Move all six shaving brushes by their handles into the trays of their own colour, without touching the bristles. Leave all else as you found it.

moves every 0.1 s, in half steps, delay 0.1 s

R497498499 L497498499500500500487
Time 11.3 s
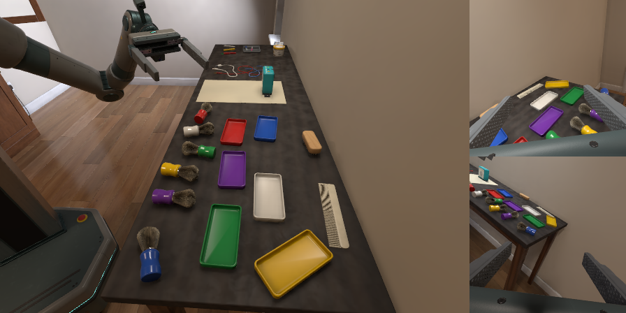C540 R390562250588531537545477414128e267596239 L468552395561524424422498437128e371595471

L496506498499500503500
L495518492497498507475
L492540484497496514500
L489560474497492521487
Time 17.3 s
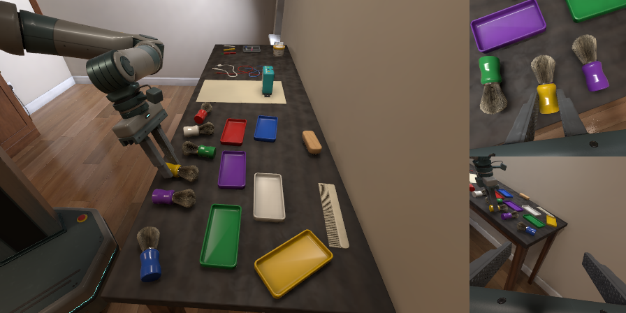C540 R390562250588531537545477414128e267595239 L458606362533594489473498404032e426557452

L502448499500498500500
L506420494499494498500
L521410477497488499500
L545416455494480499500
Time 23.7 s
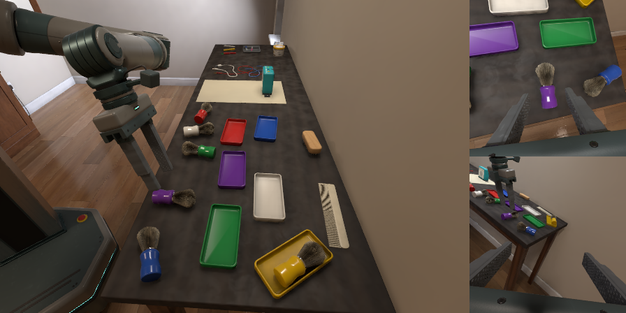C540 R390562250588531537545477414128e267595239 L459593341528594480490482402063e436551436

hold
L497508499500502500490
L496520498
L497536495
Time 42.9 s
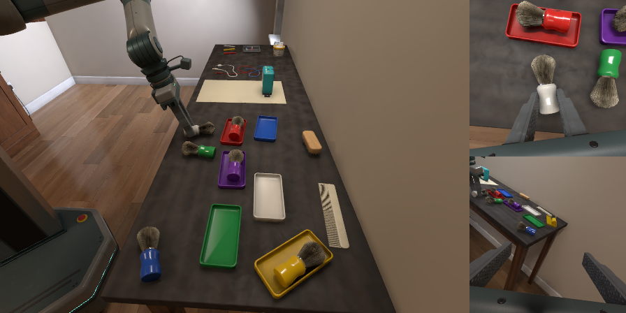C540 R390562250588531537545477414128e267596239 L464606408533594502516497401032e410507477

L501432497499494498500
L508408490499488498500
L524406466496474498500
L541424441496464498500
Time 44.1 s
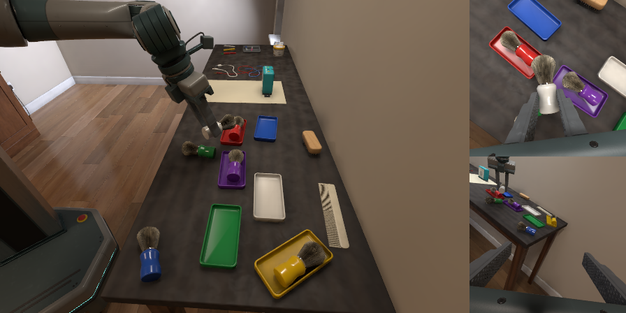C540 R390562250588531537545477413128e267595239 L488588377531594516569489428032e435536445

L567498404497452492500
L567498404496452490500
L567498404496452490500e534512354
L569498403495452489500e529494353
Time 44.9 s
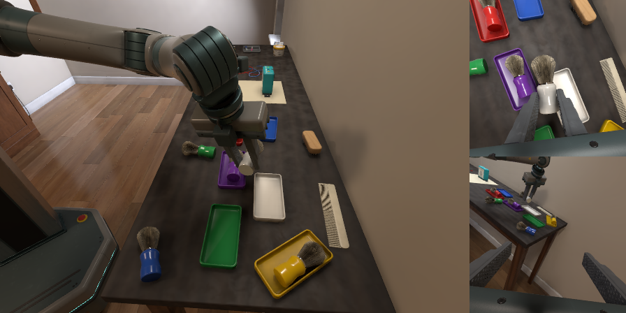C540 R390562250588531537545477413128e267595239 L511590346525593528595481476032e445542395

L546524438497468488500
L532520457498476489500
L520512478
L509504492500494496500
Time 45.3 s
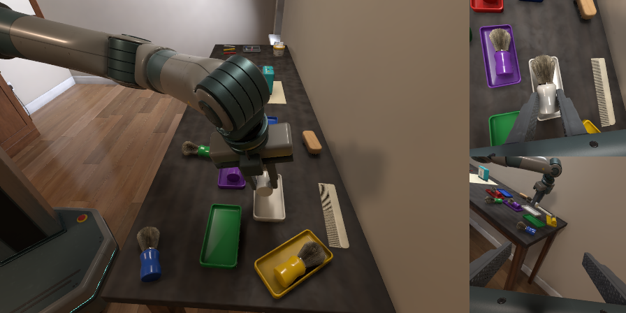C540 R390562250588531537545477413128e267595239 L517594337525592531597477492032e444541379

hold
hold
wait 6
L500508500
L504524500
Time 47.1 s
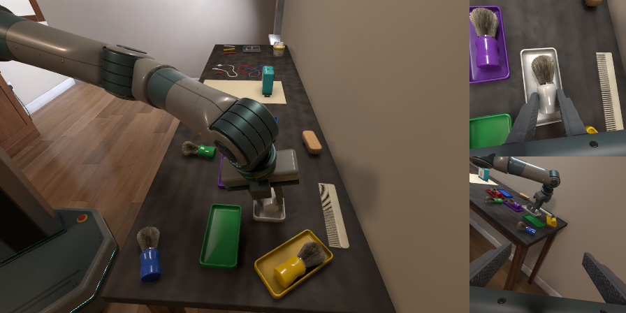C540 R390562250588531537545477414128e267595239 L521605337525592531597476492032e442545375

L498498501500500500510
L498496501500500500506
hold
L496496500
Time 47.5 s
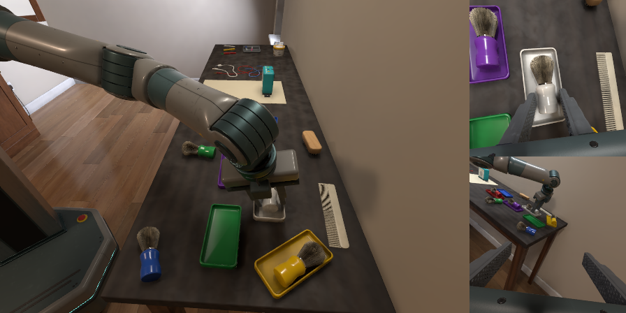C540 R390562250588531537545477414128e267595239 L521605337525592531597476492038e442545375

L496494500
L491482501
L488464503
L478436507501508502500
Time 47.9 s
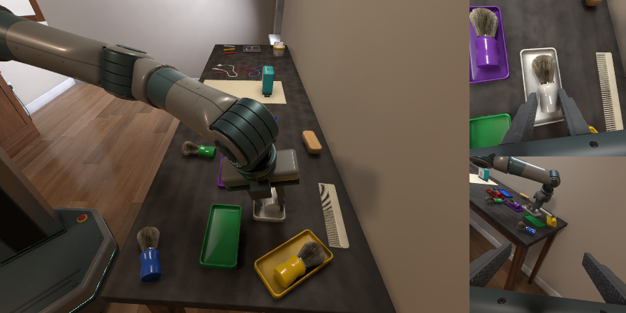C540 R390562250588531537545477414128e267595239 L521604336525592531597476492038e443544376

L471418513502518503526
L463422520503530505500
L460440530504540507500
L459460537506546510500
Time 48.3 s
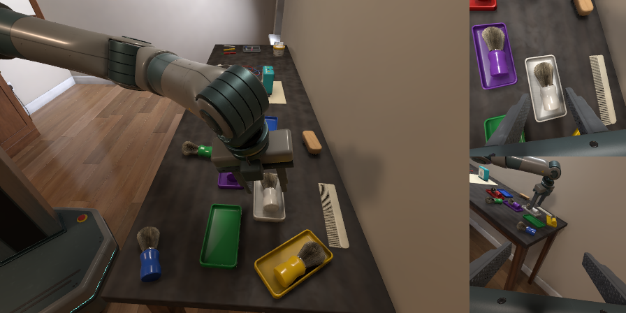C540 R390562250588531537545477414128e267595239 L516593339528591529596477482064e445542387

L458472543506548510500
L457480545506550510500
L455488549506550510500
L456492551507550507500
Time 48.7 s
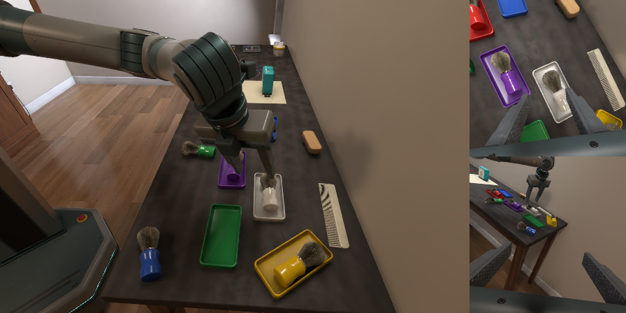C540 R390562250588531537545477414128e267595239 L510588345531592525588483455064e445541402

L458496550507550507500
L458498550507550507500
L458498550507550507500
L458498550507550507500
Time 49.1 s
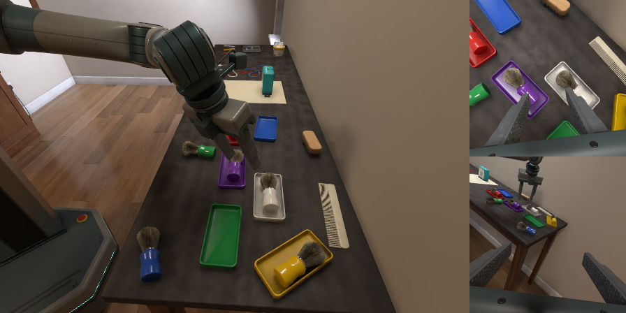C540 R390562250588531537545477414128e267595239 L503588353534592519572488431064e444541418

L456498551506550506500
L458498550506550506500
L458498550506550506500
L458498550506550506500
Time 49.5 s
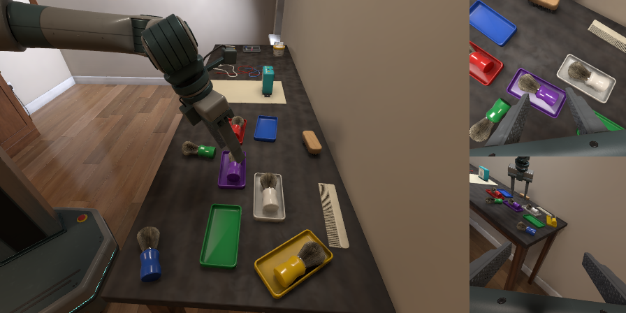C540 R390562250588531537545477414128e267595239 L497588361536593513549493413064e440538433

L457500548505550504500
L457502548505550504500
L457504548507550503500
L459508547507550503500
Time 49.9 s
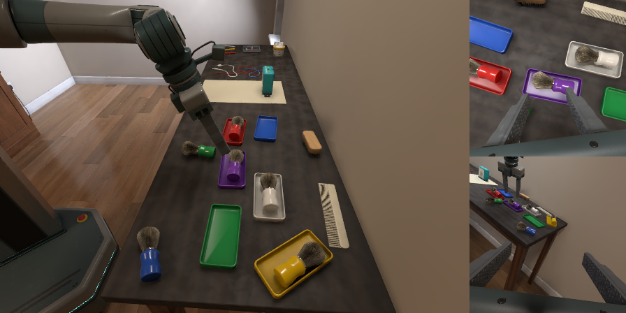C540 R390562250588531537545477414128e267595239 L491588369536593506526496404064e436534443

L459510547507548503500
L459514544507548503500
L462514540507544503500
L468514532506536501500
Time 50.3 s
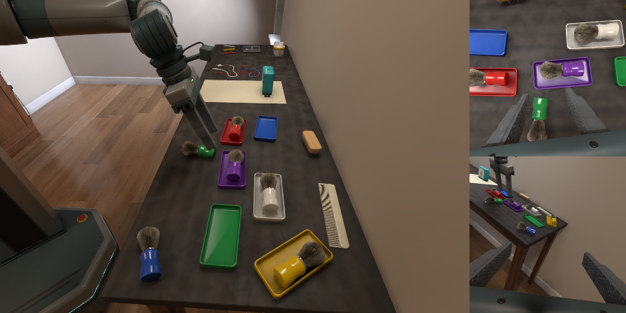C540 R390562250588531537545477414128e267595239 L485590376536593500498501400064e430529456

L477510524504528502500
L485506514
hold
L495500503500502500500
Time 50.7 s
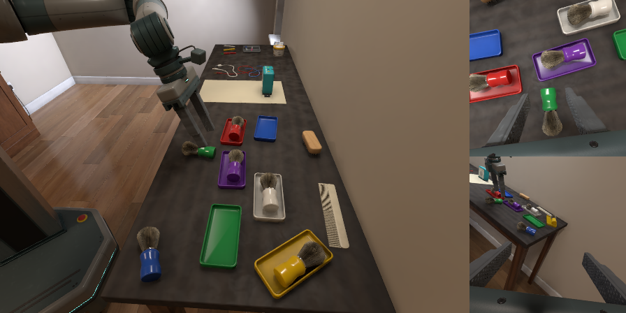C540 R390562250588531537545477414128e267595239 L480593381534594496480503402064e425524462

hold
hold
hold
L497506499500500500493
L498518501
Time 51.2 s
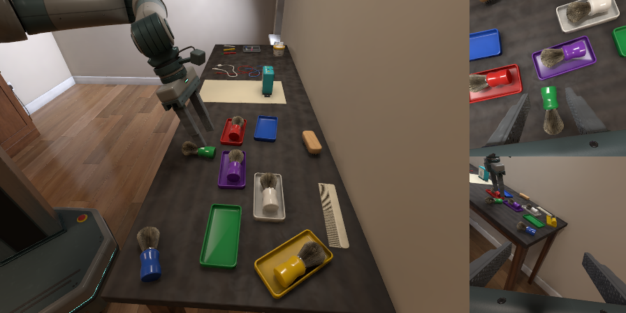C540 R390562250588531537545477414128e267595239 L480593381534594496479503402063e425524463

L498534501
L498548501
L498554501
L497554502
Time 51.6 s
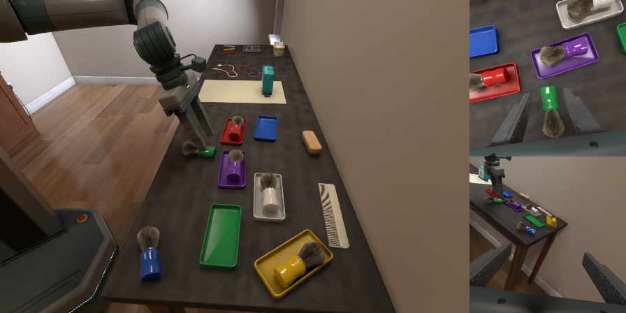C540 R390562250588531537545477414128e267595239 L480599381534594496479503402057e425526462

L497540502
L497528502
L498512501
hold
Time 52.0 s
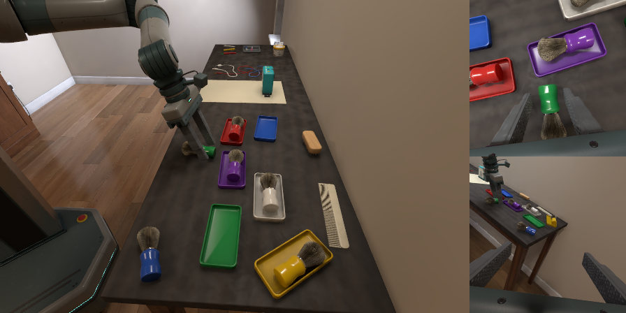C540 R390562250588531537545477414128e267595239 L480606381534594496479503402057e426527462

hold
hold
L497498499500500500460
L497498499500500500460
L497498499500500500460
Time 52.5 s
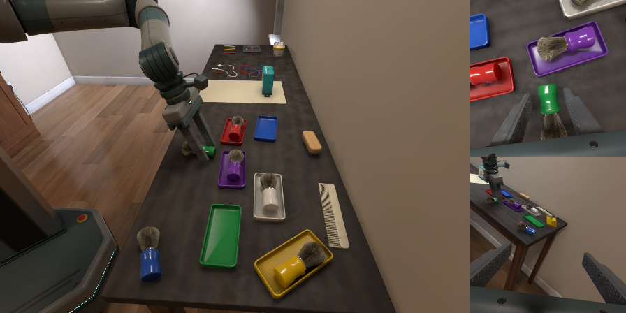C540 R390562250588531537545477414128e267595239 L480607381534594496479503402042e426527462

L498496501500500500467
L497494499
L497482499
L497464499
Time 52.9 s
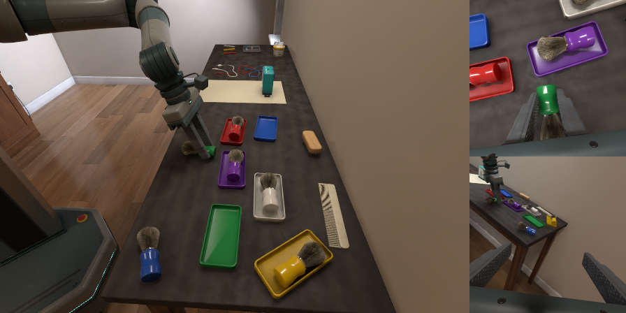C540 R390562250588531537545477414128e267595239 L480606381534594496479503402033e426527462

L497436495502508499500
L499414487502516499500
L502412468503528498500
L505426452503538498500
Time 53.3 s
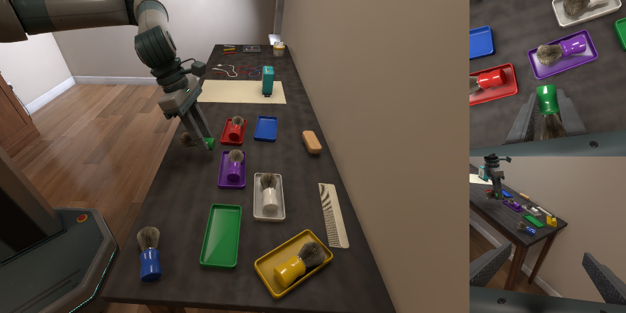C540 R390562250588531537545477414128e267595239 L480595379534594494472504404033e425525462

L508448434503544498500
L511466423502546496500
L511480415502546496500
L510490414504548495500
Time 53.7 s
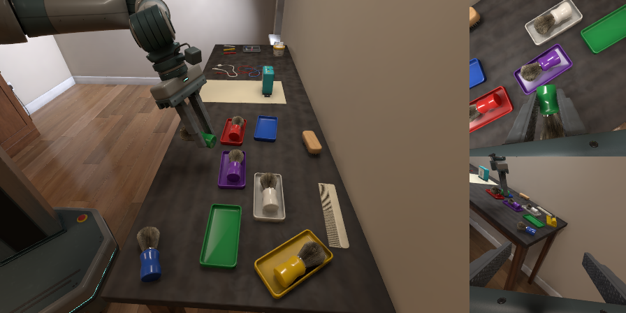C540 R391562250588531537545477413128e267595239 L482588368533594487449506414033e430529456

L510494414502548496500e532526442
L511496415501548494500
L513496414501548494500
L513496414501548494500
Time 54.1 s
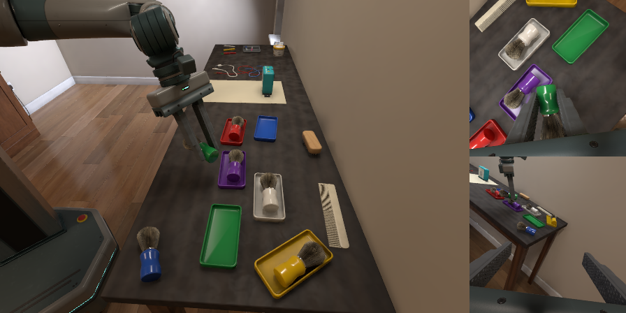C540 R390562250588531537545477414128e267595239 L485588354530593480428509432033e435533447

L512496413501546494500
L510496414501546494500
L510496414501546494500
L510496414501548494500
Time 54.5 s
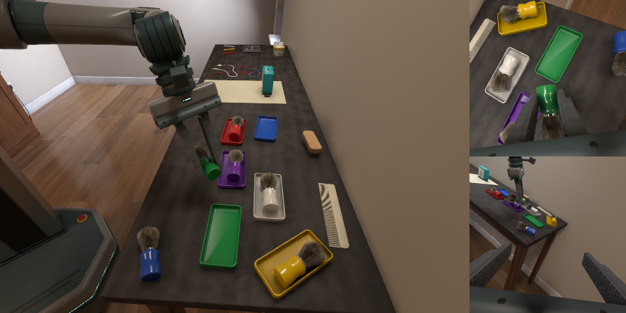C540 R390562250588531537545477413128e267595239 L487588339526593474412512454033e439537436

L512498413501548494500
L510502414502548492500
L510508414502546492500
L509512416502546492500
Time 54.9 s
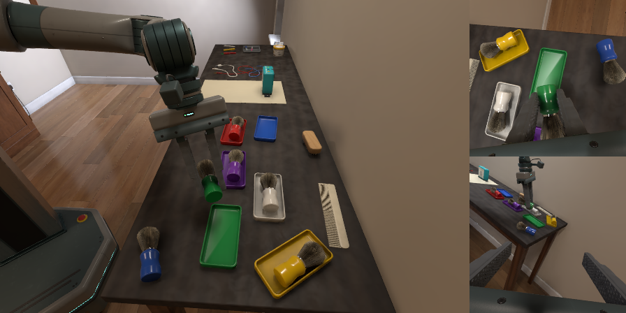C540 R390562250588531537545477413128e267595239 L489588327522593469404514476033e442539427

L510518421502544492500
L508522429502540492500
L507520444500532493500
L503516460500524493500
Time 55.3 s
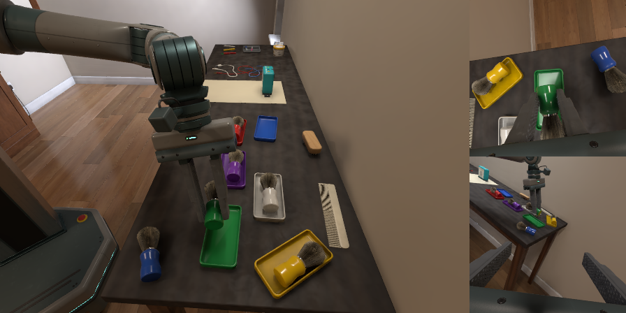C540 R390562250588531537545477413128e267595239 L491593313517592465402519503033e444543413

L501508478500514496500
hold
hold
hold
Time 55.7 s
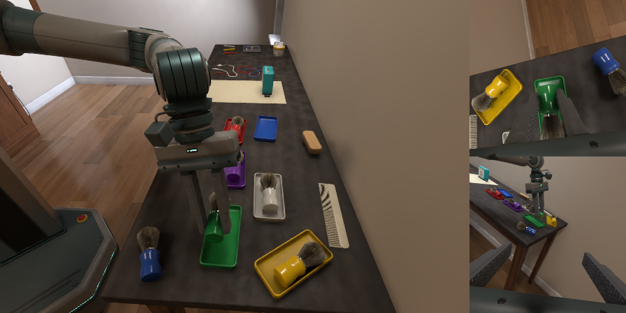C540 R390562250588531537545477414128e267595239 L492594310516592464403521509033e444544411

L500510500
L503524501
L507544500
L510556501
L510552501
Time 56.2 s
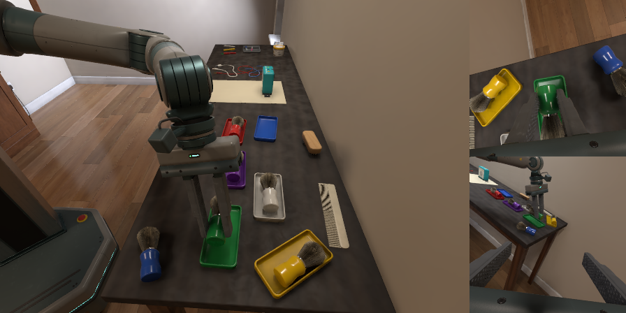C540 R390562250588531537545477413128e267595239 L493599310516592464402520509033e444546410

L507536500
L502518499
hold
hold
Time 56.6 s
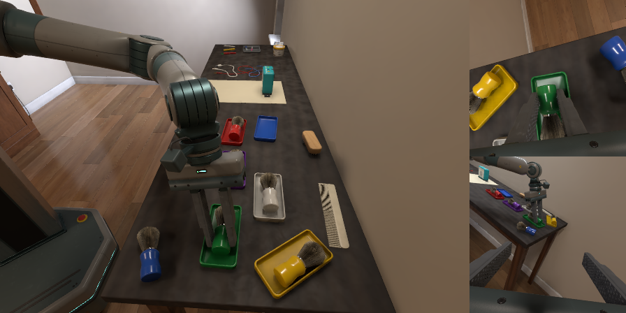C540 R391562250588531537545477414128e267595239 L494605310516592464403520509033e443548410

hold
L498498501500500500510
L498498501500500500506
hold
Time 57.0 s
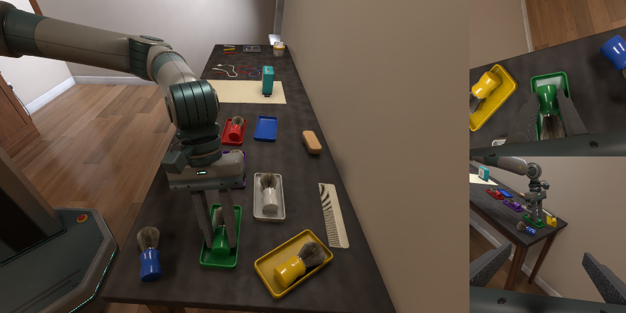C540 R390562250588531537545477414128e267595239 L494605310516592464403520509038e443548409

hold
L496494500
L493482500
L488464500
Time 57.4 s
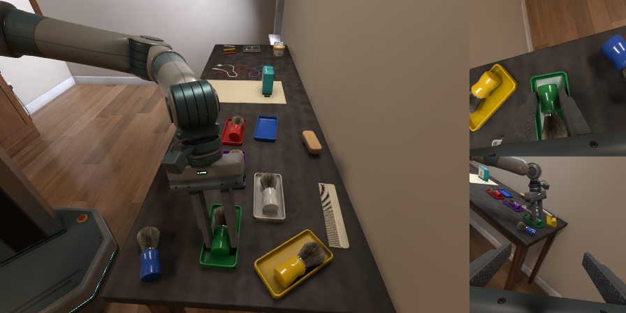C540 R390562250588531537545477414128e267595239 L494605310516592464402520509039e443548409

L481436500500496500500
L468416498502490499525
L442412486503478501500
L416424475506468501500e507474474
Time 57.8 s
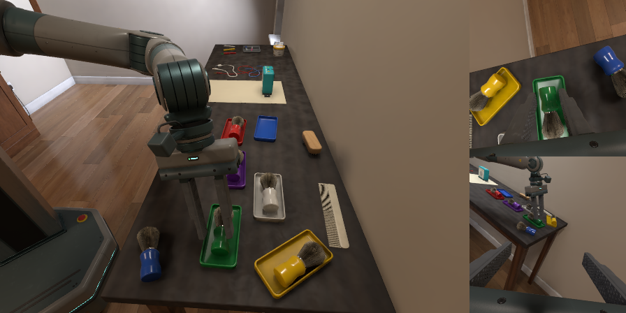C540 R390562250588531537545477414128e267595239 L491596310517592465402521506056e444545410

L391454462506460501500e507486458
L381482456507458500500
L383506455507460500500
L391520462508462502500
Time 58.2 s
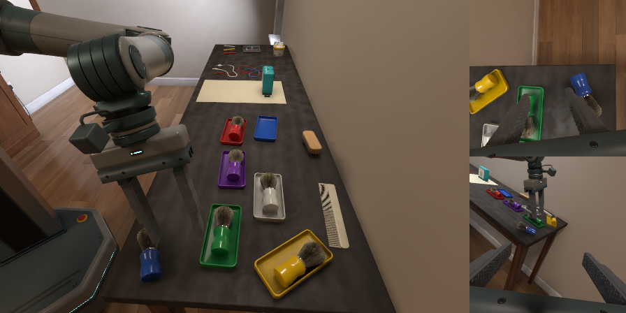C540 R390562250588531537545477413128e267596239 L472589303525593473404521482064e445543404

L414522471506470501500
L438522480504478502500
L465512489
hold
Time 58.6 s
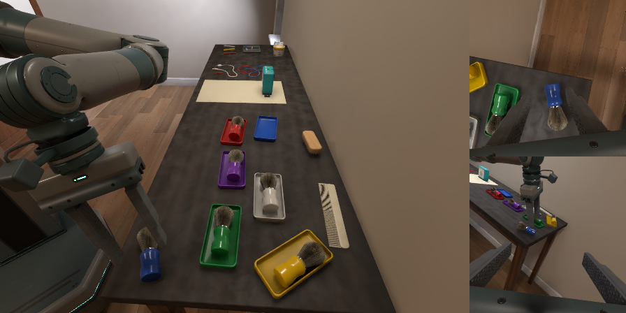C540 R390562250588531537545477414128e267595239 L460593298528594479407521469064e445546396

L493500500
hold
hold
hold
L501506502500500500488
